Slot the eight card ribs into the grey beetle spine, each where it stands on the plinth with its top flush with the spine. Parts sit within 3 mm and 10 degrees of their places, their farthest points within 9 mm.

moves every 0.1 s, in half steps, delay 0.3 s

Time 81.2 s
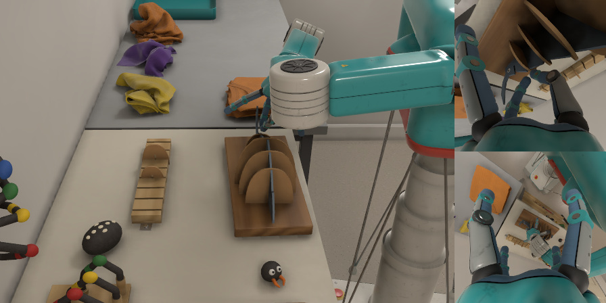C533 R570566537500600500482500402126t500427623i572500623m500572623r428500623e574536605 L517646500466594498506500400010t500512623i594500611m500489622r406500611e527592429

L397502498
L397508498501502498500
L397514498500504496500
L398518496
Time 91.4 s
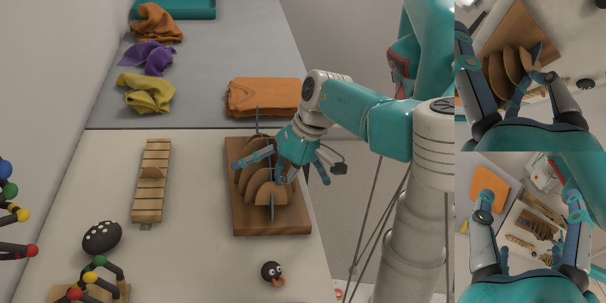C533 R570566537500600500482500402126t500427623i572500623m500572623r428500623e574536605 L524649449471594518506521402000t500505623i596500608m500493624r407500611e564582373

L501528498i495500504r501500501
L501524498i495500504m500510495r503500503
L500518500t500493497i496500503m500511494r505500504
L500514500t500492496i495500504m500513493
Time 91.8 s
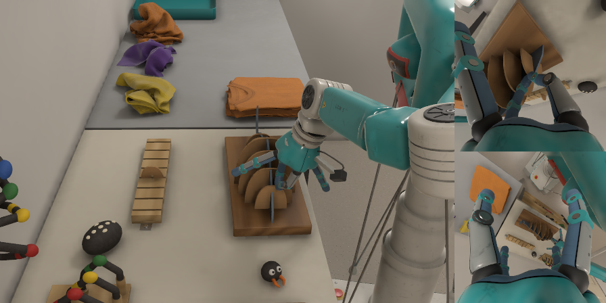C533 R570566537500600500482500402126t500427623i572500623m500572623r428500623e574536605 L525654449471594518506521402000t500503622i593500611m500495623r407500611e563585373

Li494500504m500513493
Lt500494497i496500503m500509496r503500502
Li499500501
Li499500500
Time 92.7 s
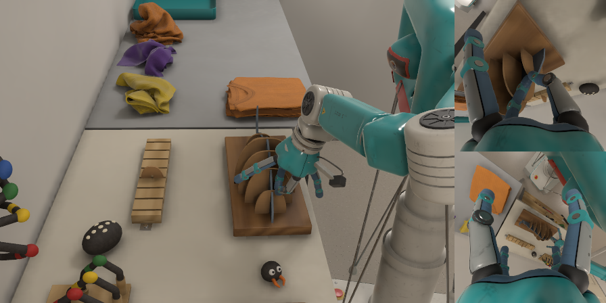C533 R570566537500600500482499402126t500427623i572500623m500572623r428500623e574536605 L525655449471594519506521402000t500504623i587500616m500496623r413500616e563586373

L499498497t500498497i502500499m500504497r498500498
L499482497t500505499i507500495m500496499r493500495
L489450503t500510500i508500494m500490500r491500493
L478422511t500510501i507500494r492500494
L457418523497502501500i505500496
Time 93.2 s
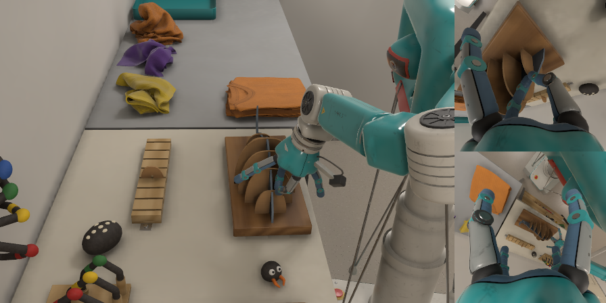C533 R570566537500600500482500402126t500427623i572500623m500572623r428500623e574536605 L524654449471594518506521402000t500505622i589500614m500495623r412500615e563585373

L431428532495502502500r498500498
L413446541492500503500t500501500e431500554
Re499496502 L406462546490500502500e426504565
L403478547490502502500r498500498e428512573
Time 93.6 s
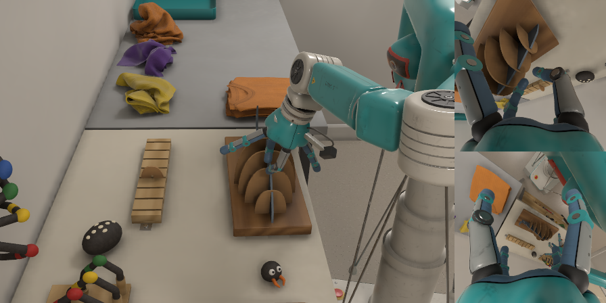C533 R570566537500600500482500402126t500427623i572500623m500572623r428500623e574536605 L515639453471594516505519402016t500515623i596500608m500486623r405500609e557581377

L401492547489502503500e433516576
L401502547490500506500e440514579
L403512547490500506500
L404522545489502503500
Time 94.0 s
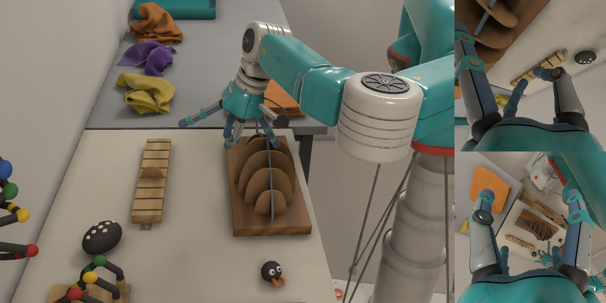C533 R570566537500600500482500402126t500427623i572500623m500572623r428500623e574535605 L494634463470595510504511401017t500515623i597500608m500485623r406500610e542583393

L405534543489502503500
L411548541491500504500
L420560537494500503500
L439576527496500503500
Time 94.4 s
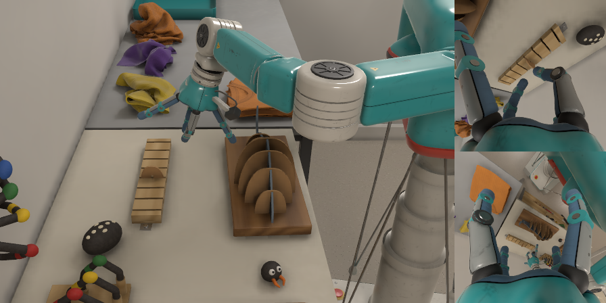C533 R570566537500600500482500402126t500427623i572500623m500572623r428500623e574536605 L473639473468595502503503400017t500515623i597500608m500485623r406500610e531587412

L457588518498500504500
L477580509
L493560501499500502500
L501534498
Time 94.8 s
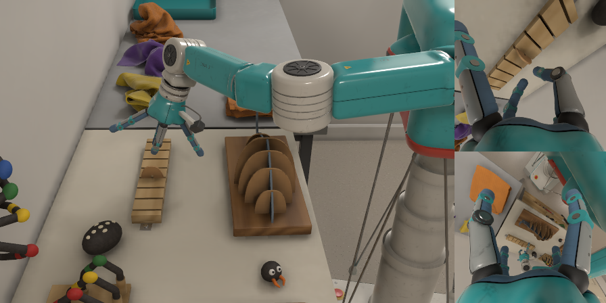C533 R570566537500600500482500402126t500427623i572500623m500572623r428500623e574536605 L458657480467594499502500400017t500515623i597500608m500485623r406500610e527596429

L503516499
L503504499
hold
hold
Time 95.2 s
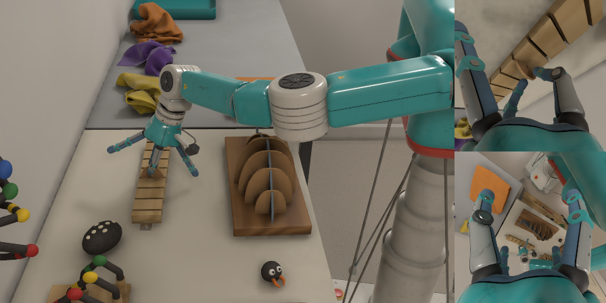C533 R570566537500600500482500402126t500427623i572500623m500572623r428500623e574536605 L458664480466594499502500400017t500515623i597500608m500485623r406500610e528601431

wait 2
Lt500495500m500505500r498500498
L502496501
Lt500495500m500505500
Lt500495500m500505500
Lt500495500m500505500
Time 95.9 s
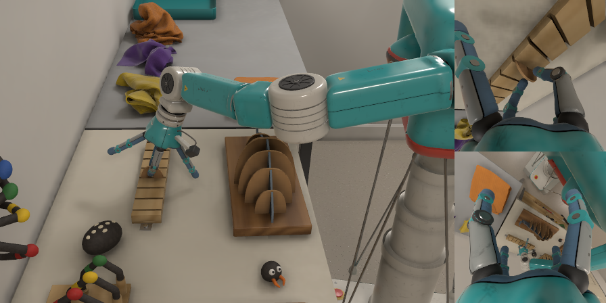C533 R570566537500600500482500402126t500427623i572500623m500572623r428500623e574536605 L458665480466594499502500400013t500513623i597500608m500487623r406500610e528601431

L502494501t500495500m500505500
L502486501t500495500m500506500
L502474501t500495497m500508495r498500498e501482494
L506464501t500487491i497500502m500520486r501500500e498476490
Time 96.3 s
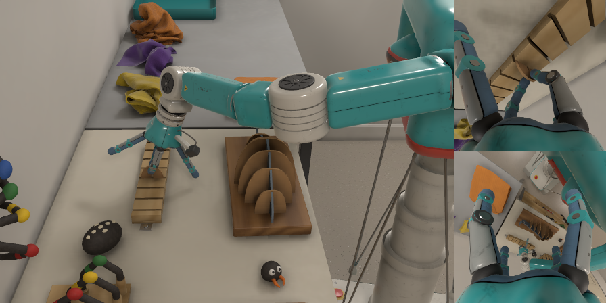C533 R570566537500600500482500402126t500427623i572500623m500572623r428500623e574536605 L458664480466594499503500400003t500508624i597500608m500492624r406500610e528601431

L512458502t500480484i494500505m500529475r503500503
L532460512500500500500t500479484m500529475r505500504
L552460525t500479484i495500504m500529476r505500504
L573462533502498501500i495500504r505500503
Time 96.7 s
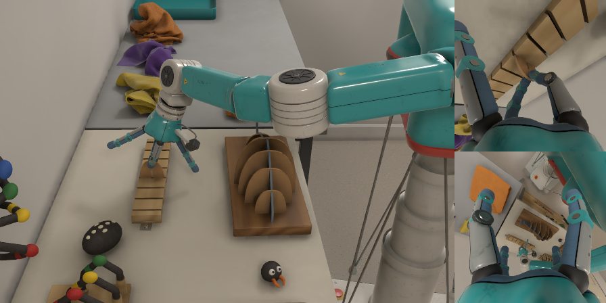C533 R570566537500600500482500402126t500427623i572500623m500572623r428500623e574536605 L458659481466594499503500400000t500506623i595500610m500494623r407500612e527597430

L583460539i495500504r504500503
L587462541i494500504r503500502
L589464542503498499500i494500504r504500503
L591468543i497500502r502500501e499482502
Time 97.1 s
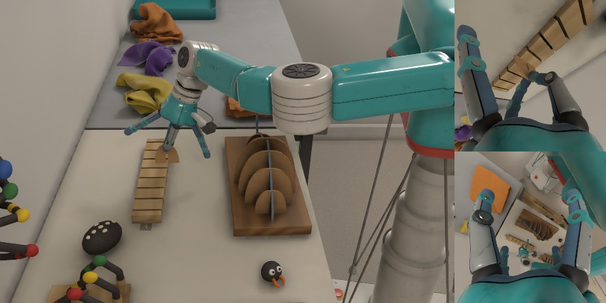C533 R570566537500600500482500402126t500427623i572500623m500572623r428500623e574536605 L471651486466594499503501400000t500505622i589500614m500494623r413500616e528593425

L591472541502498501500i497500502e498484508
L593476542502498501500e496490521
L592480544503498499500e495492527
L592486544e495500531
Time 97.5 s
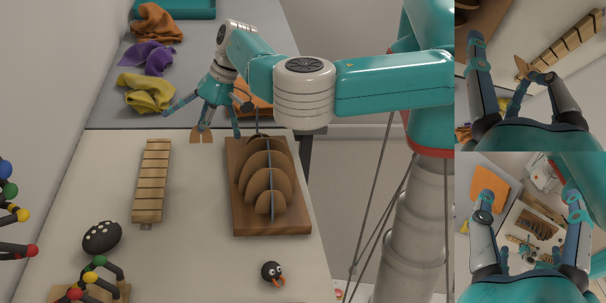C533 R570566537500600500482500402126t500427623i572500623m500572623r428500623e574535605 L490644495465594500504502400000t500505622i584500618m500494623r417500619e527589425

L589496542e495506536
L573510533e497512537
L553520523e499516529
L528520512e500516513
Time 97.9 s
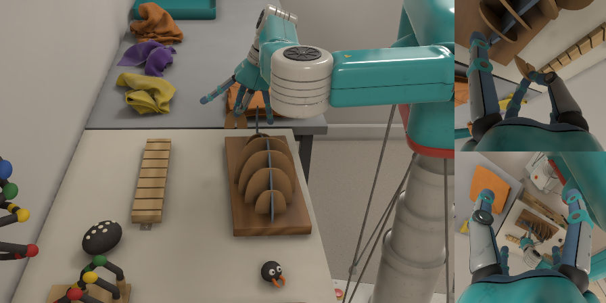C533 R570566537500600500482500402126t500427623i572500623m500572623r428500623e574536605 L509641504465594501505503400000t500505622i582500619m500494623r420500621e526589432

L512516504e500510504
hold
L500498500502500501500
L500496500
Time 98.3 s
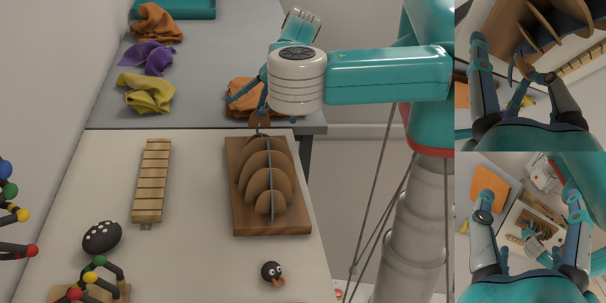C533 R570566537500600500482500402126t500427623i572500623m500572623r428500623e574536605 L519645508465594501505503400000t500505622i582500619m500494623r420500621e526592436

hold
hold
L499504502497500501500
L497510501496500500500
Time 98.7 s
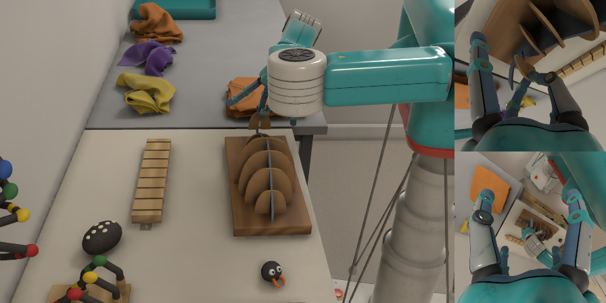C533 R570566537500600500482500402126t500427623i572500623m500572623r428500623e574536605 L519646508465594501506504400000t500505622i582500619m500494623r420500621e526592436

L498514499
L500516500498500499500
L500518500
L501520498
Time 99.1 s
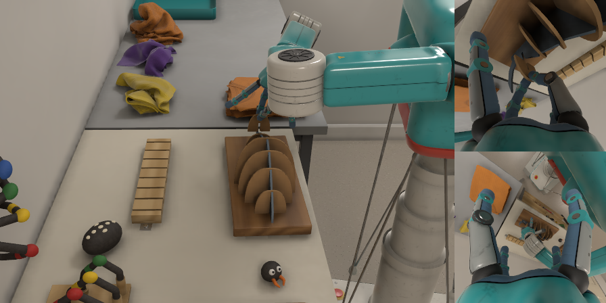C533 R570566537500600500482500402126t500427623i572500623m500572623r428500623e574536605 L518648508465594500506502400000t500505622i582500619m500494623r420500621e526593437

L504522497
L504524497
L501520498
L501516498
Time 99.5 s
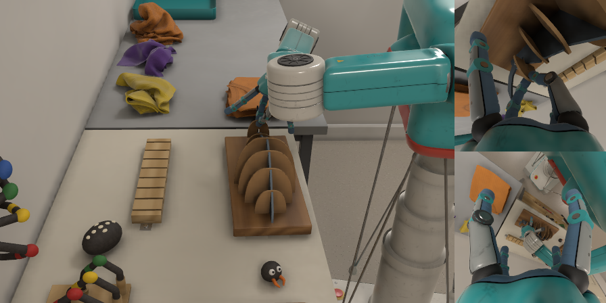C533 R570566537500600500482500402126t500427623i572500623m500572623r428500623e574536605 L518652508465594499506501400000t500505622i582500619m500494623r420500621e526595437

L502512501
hold
L502504501
hold
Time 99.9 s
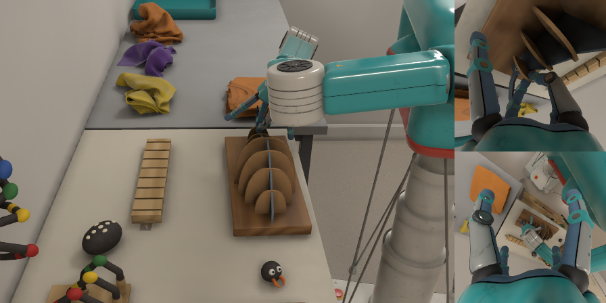C533 R570566537500600500482500402126t500427623i572500623m500572623r428500623e574536605 L518656508465594499505501400000t500505622i582500619m500494623r420500621e527597437

L501500498
hold
hold
L501496498t500485490m500523483r496500498
L501492498t500495497m500509495r499500499
